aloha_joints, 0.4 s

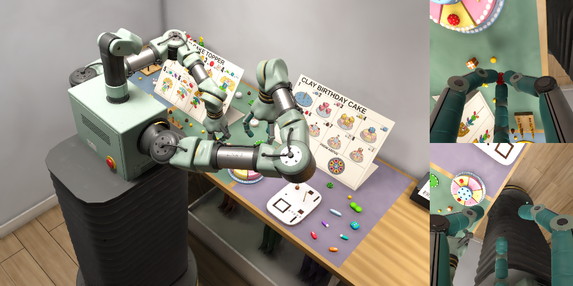R joints 131 68 -98 124 -110 133 8, 331 -330 1111, 0 0 -100, -100 -5 0, 53, tips 0 -35 147, 30 17 147, -30 18 146. L joints 96 -2 -103 107 -124 96 -85, 387 -82 885, 14 4 -99, -96 -24 -15, 9, tips 0 11 146, 12 -7 146, -11 -6 146. Torso joints 331. Base. Camera -527 -899 2018, 54 49 -68, 70 -71 4
[1.681, -0.029, -1.798, 1.870, -2.169, 1.676, -1.492, 0.06, 0.000, 0.011, 0.146, 0.012, -0.007, 0.146, -0.011, -0.006, 0.146, 2.279, 1.181, -1.708, 2.169, -1.913, 2.325, 0.134, 0.38, 0.000, -0.035, 0.147, 0.030, 0.017, 0.147, -0.030, 0.018, 0.146, 0.331, 0.000, 0.000, 0.000]

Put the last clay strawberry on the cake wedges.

[1.681, -0.020, -1.799, 1.878, -2.171, 1.673, -1.491, 0.00, 0.000, 0.006, 0.144, 0.004, -0.002, 0.142, -0.003, -0.002, 0.142, 2.276, 1.172, -1.702, 2.171, -1.907, 2.323, 0.146, 0.37, 0.000, -0.035, 0.147, 0.030, 0.017, 0.147, -0.030, 0.018, 0.146, 0.331, -0.002, -0.094, 0.000]
